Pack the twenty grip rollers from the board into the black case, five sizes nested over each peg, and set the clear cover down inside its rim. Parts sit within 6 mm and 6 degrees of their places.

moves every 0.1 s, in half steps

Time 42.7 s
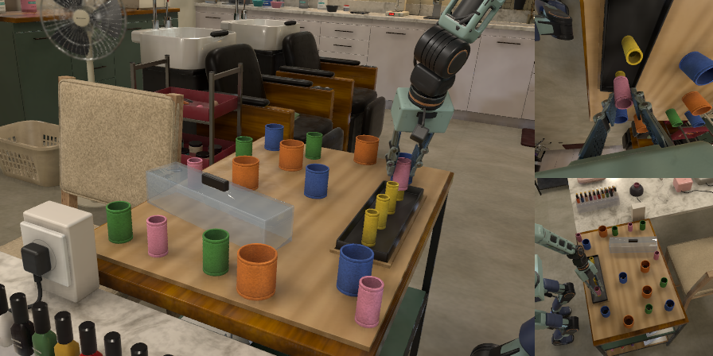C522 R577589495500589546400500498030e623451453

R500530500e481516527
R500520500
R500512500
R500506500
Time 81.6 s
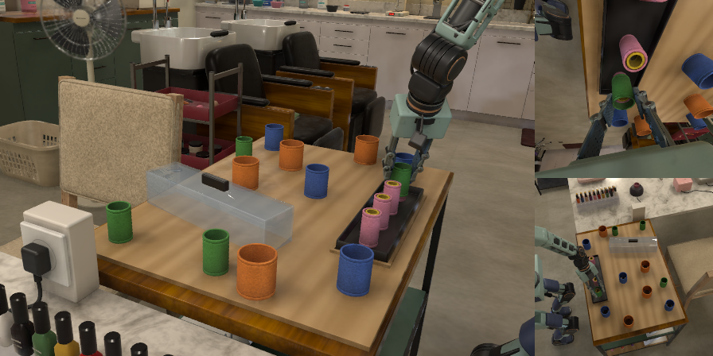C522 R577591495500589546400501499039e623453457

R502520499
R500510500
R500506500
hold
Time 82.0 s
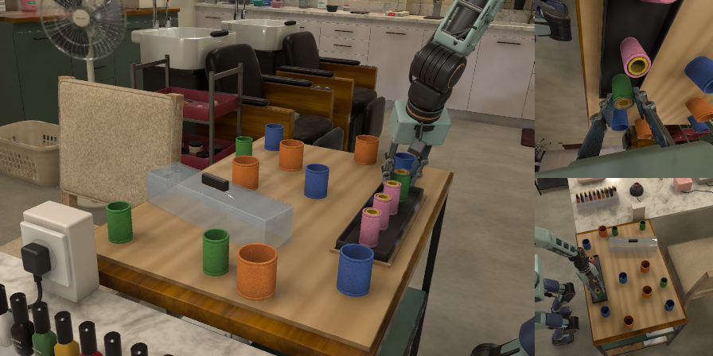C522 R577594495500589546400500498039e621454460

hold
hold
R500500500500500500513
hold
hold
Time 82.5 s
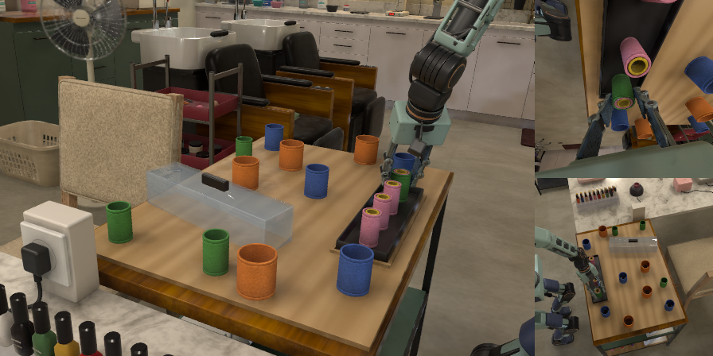C522 R577594495500589546400500498050e621454460

hold
hold
hold
R500486500
R500462500
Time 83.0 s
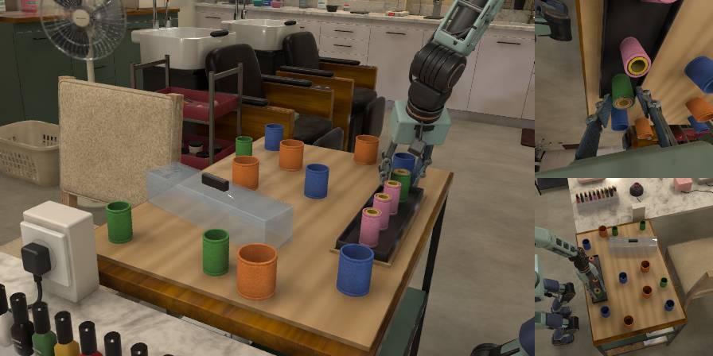C522 R577593495500589546400500498052e622454459

R500444500
R498442501
R487456510
R468478520500498500500
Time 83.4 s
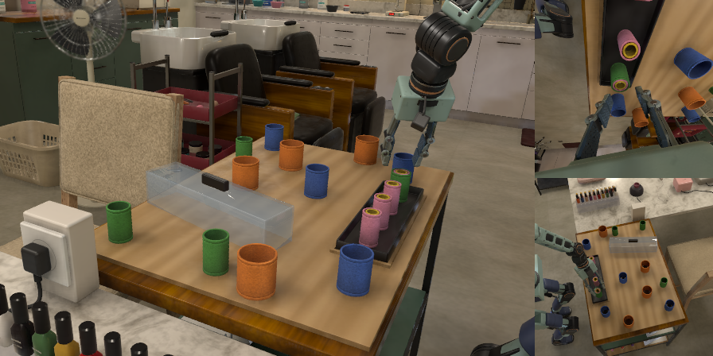C522 R576581496499589546400500498052e629449451

R447496532499494498500
R427502541499490498500e471526553
R416500550500488500503e466532558
R411500553501488502500e464534555
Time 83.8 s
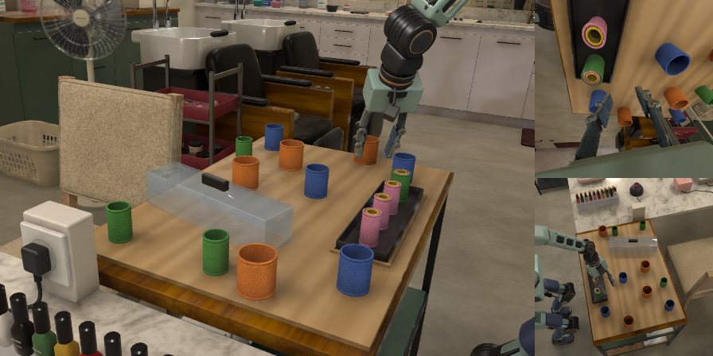C522 R562581504497589545400501492053e623454461

R408500552501486502504e462536551
R408500552501486502500e462540547
R410500551501486502500e463542544
R408500552501484502500e463546544
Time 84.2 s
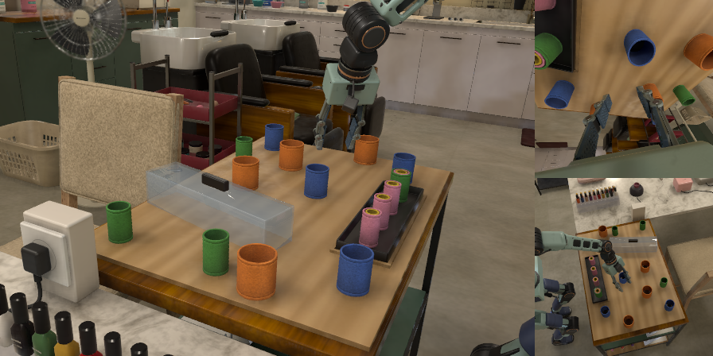C522 R542581516493589544402501483057e615463472

R411498553501484502500e464548541
R407498555502484503500e462552538
R408500552502484503500e460554534
R407500551501486502500e457560534
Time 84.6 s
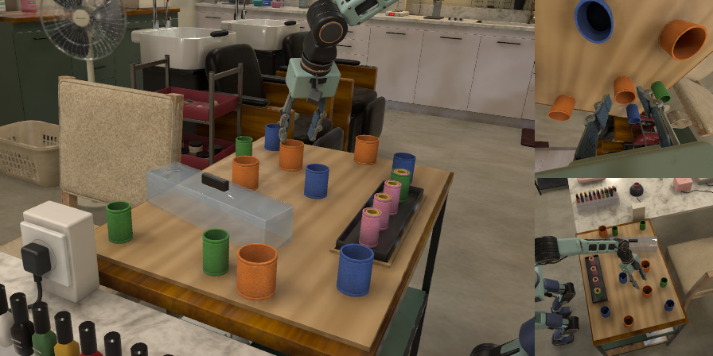C522 R522581527488590543404501472057e606475480

R408500552501486502500e454566528
R408500552502486503500e451570523
R415498548504488502500e452572516
R421500543504490502500
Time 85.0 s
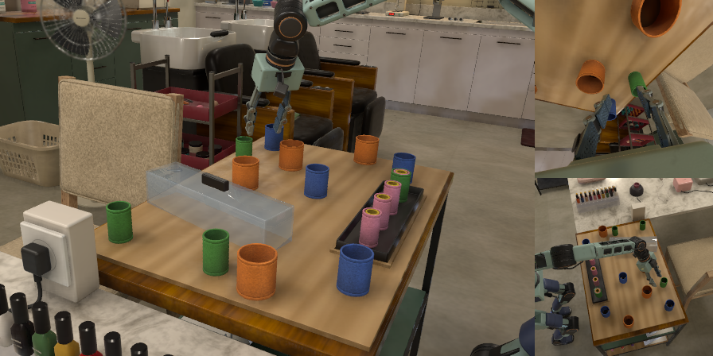C522 R504581538484590541407501463057e596490486

R440502532502492503500
R458502524
R476504514
R488508507503498501500
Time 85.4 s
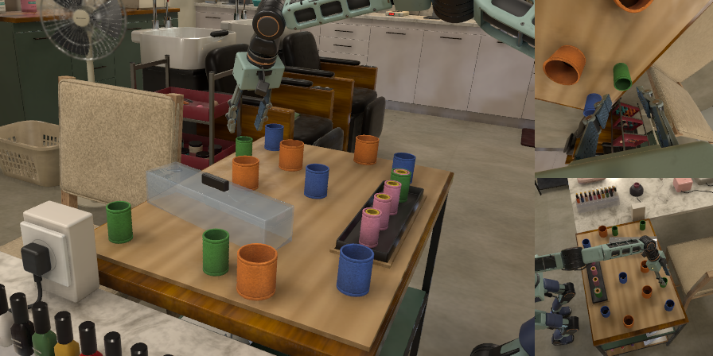C522 R494582543482589541408500460057e588501486

R495506503
hold
hold
hold
R500500500
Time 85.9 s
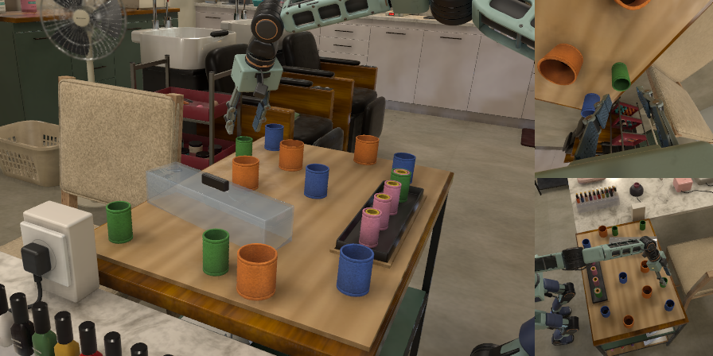C522 R494583544482589542409500459057e588502486

hold
hold
R500516500
R500534500
R498548501
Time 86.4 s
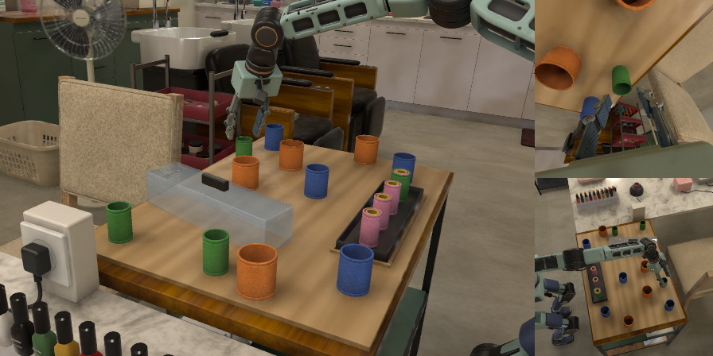C522 R493588544482589542409500459057e588503486

R498550501
R500540500
R500526500500500500460
R502514499500500500460
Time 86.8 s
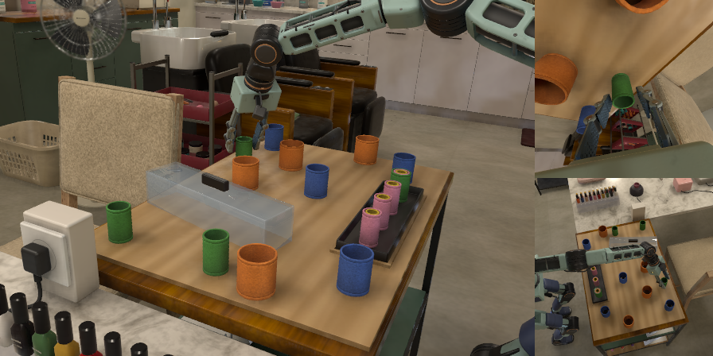C522 R493595544482589542409500459051e586507486

R500508500500500500460
R501502502500500500460
R500500500500500500490
R500500500500500500490
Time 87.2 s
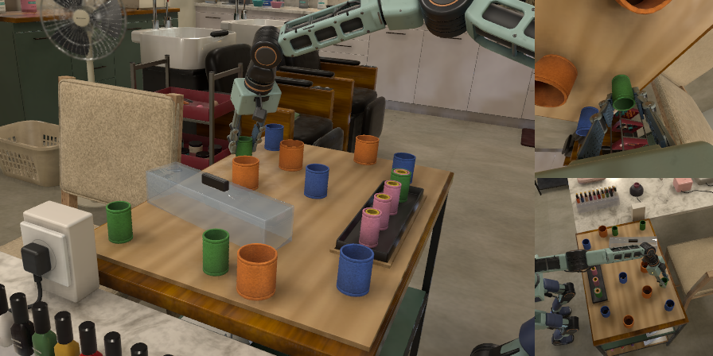C522 R493596544482589542409500460039e586507487

R500500500500500500490
hold
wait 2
R503474498
R509446492500502500500
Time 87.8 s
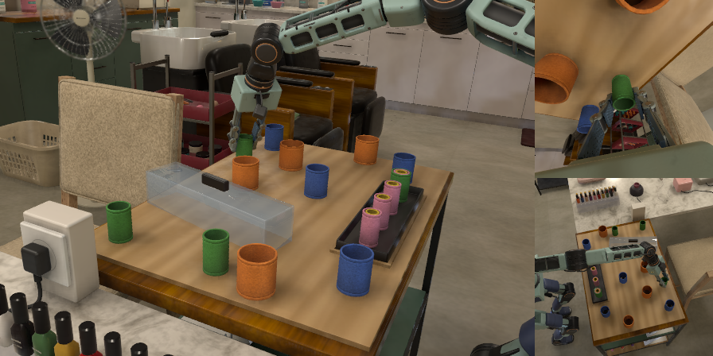C522 R494592543482589542409500460039e586506486

R528426477500504500500e532436500
R546428460498508501500
R562438447498510501500
R572452436499510498500
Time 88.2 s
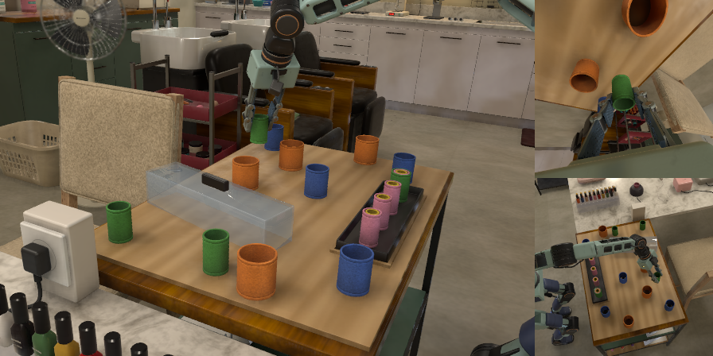C522 R504578534483589543406499465039e596488485

R578470435498510497500
R581482431498512497500e548428468
R583492432498512497500e546438467
R581496431499512498500e542442460
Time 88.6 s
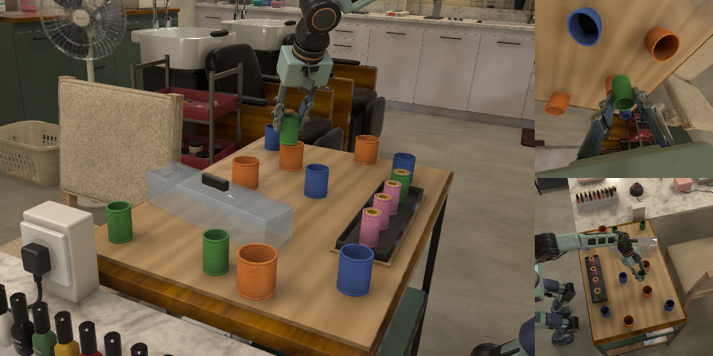C522 R521574520487589544404500472039e607471477

R581498429499514498500e540446457
R581500429499514498500
R581502429496512498500
R581500429496512498500
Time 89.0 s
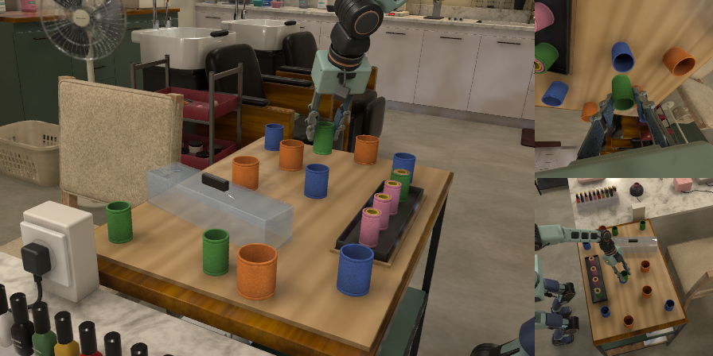C522 R539574505490589545402499480039e615460466

R581500429499512498500
R581502429499512498500
R581502429499510498500e539468448
R581502431497510499500
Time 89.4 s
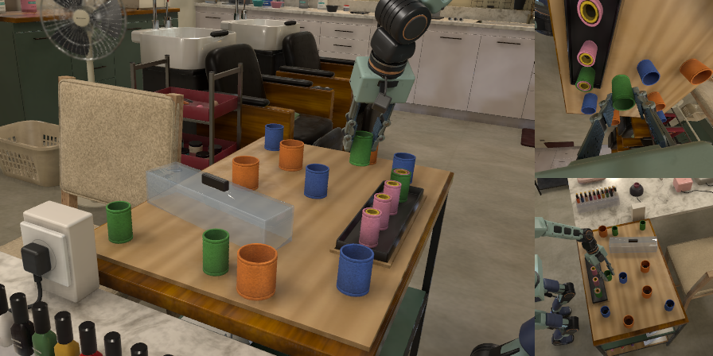C522 R557574490494589546401499488039e624451454

R573504438499510498500
R561506445499508498500
R544508459
R527508475497504499500
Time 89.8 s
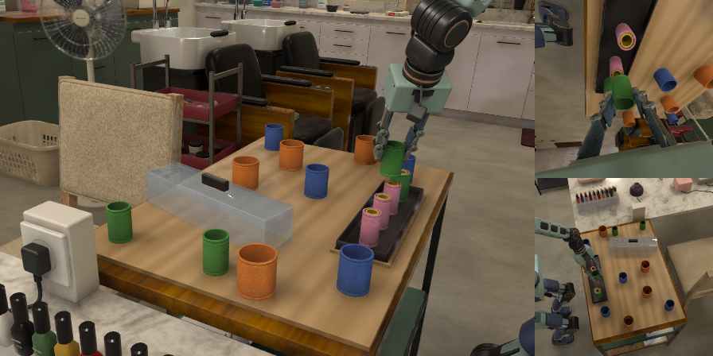C522 R568575480496589546400500492039e630447444

R514512488
R504512495
R499508498
hold
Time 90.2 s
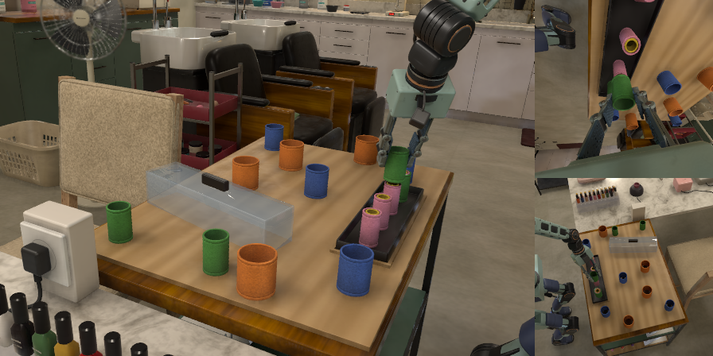C522 R569577479497589545400500494039e630447444

hold
R500500500
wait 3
R499504498
R499508498
R499508498
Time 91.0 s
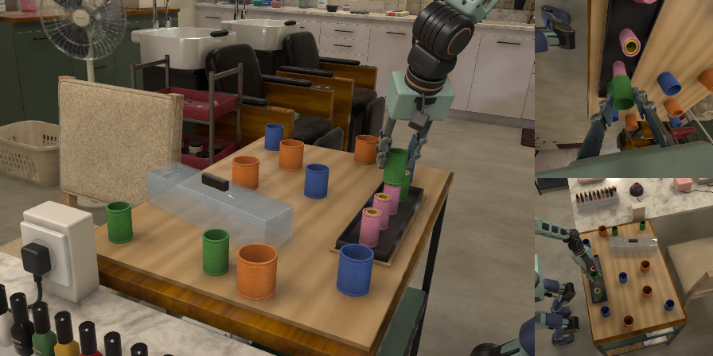C522 R569578478497589545400500493039e629448445

R500508500
R500512500
R500516500
R500526500
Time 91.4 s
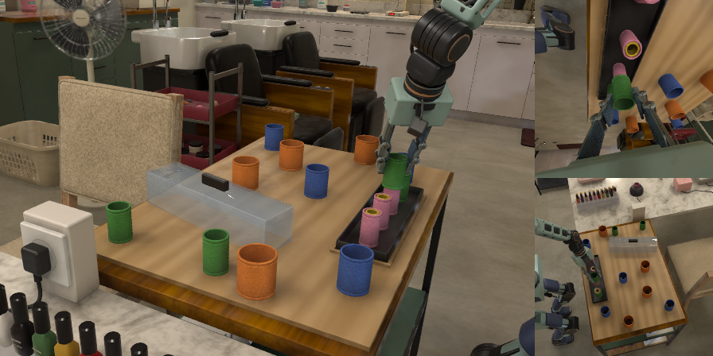C522 R569581478497589545400500494039e627449447

R500536500
R500544500
R500546500e462522535
R500538500e469520531
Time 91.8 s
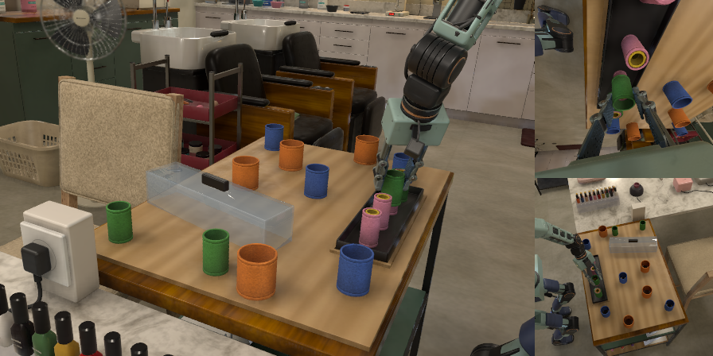C522 R569590478497589545400500494039e619452453

R500530500
R500520500
R500512500
R500506500
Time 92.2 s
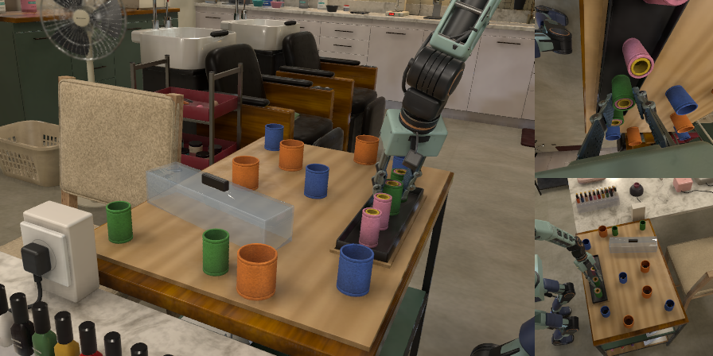C522 R569594478497589545400500494039e615455456

hold
hold
R500500500500500500513
hold
hold
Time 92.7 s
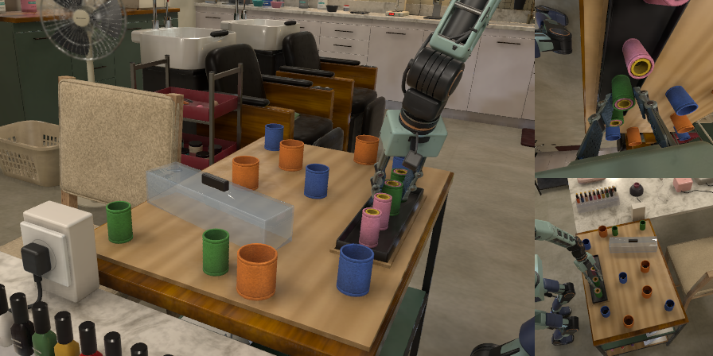C522 R569594478497589545400500493049e615455456

hold
R500486500
R500460500
R500438500
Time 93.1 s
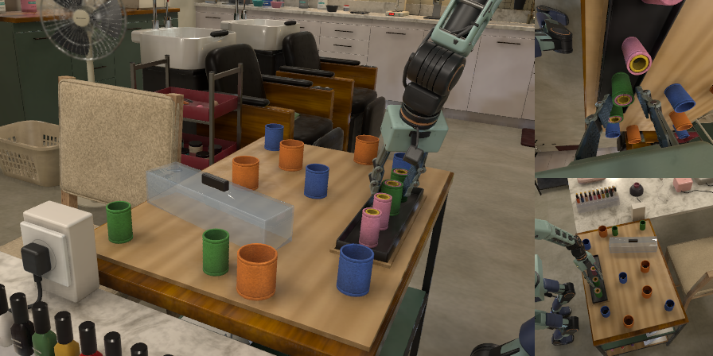C522 R569590478497589545400500494052e618453454

R499426498
R489436497500498500500
R475458493500496500500
R452482488501492497500
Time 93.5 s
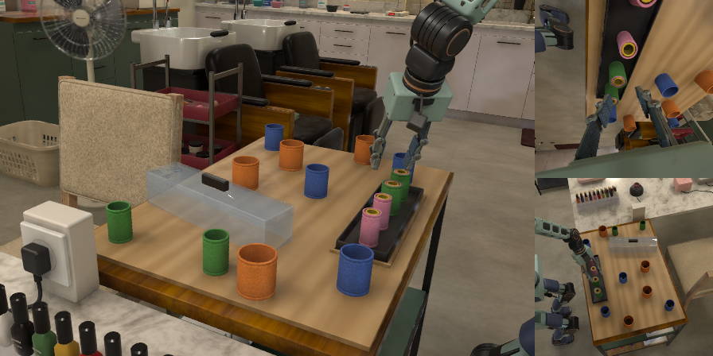C522 R567577477496589545400499492052e628448445

R430494482502486499500
R413500476503478501503
R402500473503474501500e452526532
R396500471503470501504e450530533
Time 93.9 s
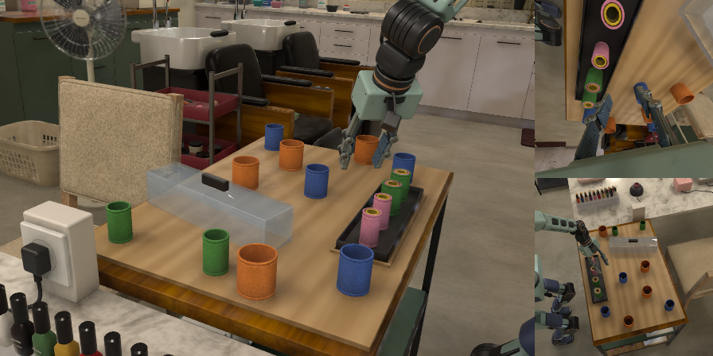C522 R549576472490589545403500478055e619452451

R395500472501468502500
R395500470501466502500
R396500471501466502500
R394500471502464503500
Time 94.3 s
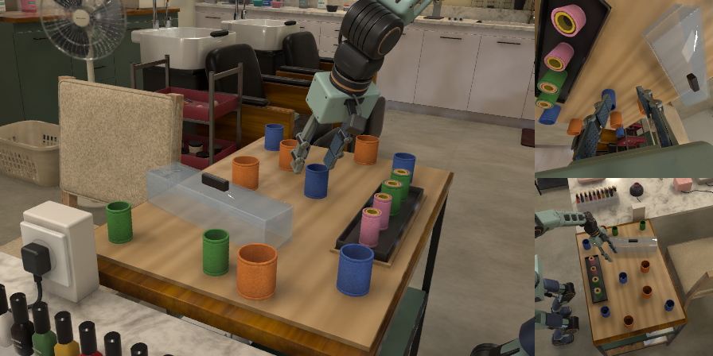C522 R527577466479588542411501455056e607459456

R395500470502464503500
R395498470502464503500e454536517
R394498471502462503500e455540518
R396500471502462503500e458540515
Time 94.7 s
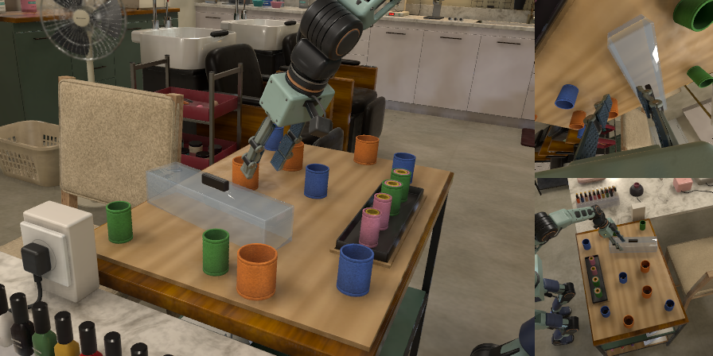C522 R504577459468587537426501433056e597467459

R395500470502464503500e457542513
R395498470500464504500e456546511
R394500471500464504500e457552509
R395498470500464504500e455556505
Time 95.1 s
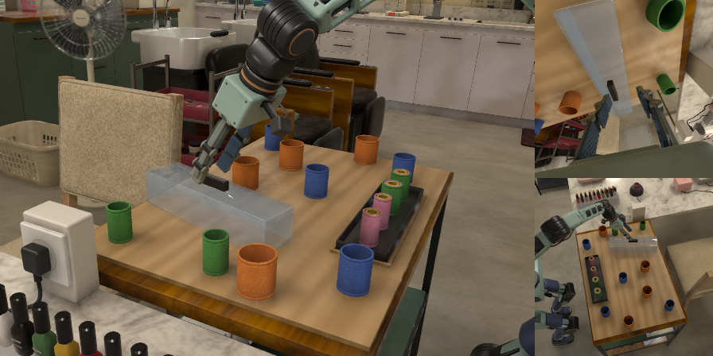C522 R482577453459587528445501416056e587478461

R393498469500464504500e451562503
R393498469501466506500e447568496
R393498469501470506500e448574486
R402502468500474504500
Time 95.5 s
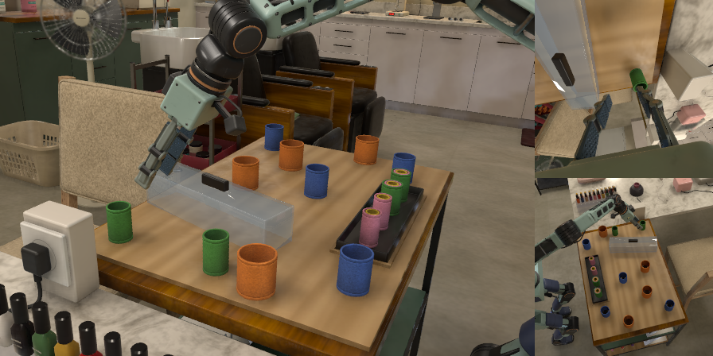C522 R459577446452586517467500406056e575494460

R415510475500476504500
R437518483500482504500
R463522491500490504500
R484520495500494504500
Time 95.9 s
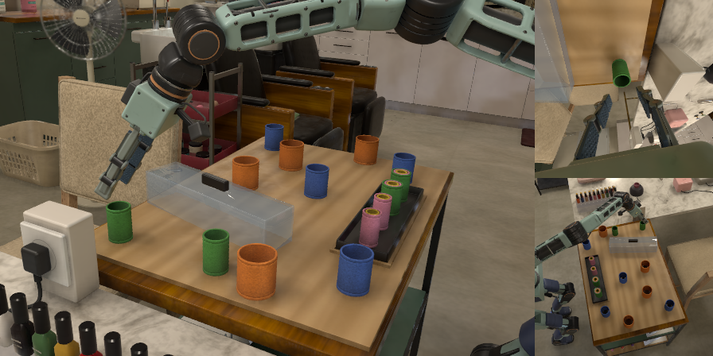C522 R446581442449586510479500402056e567507454

R495516498
R497510499
hold
R500500500
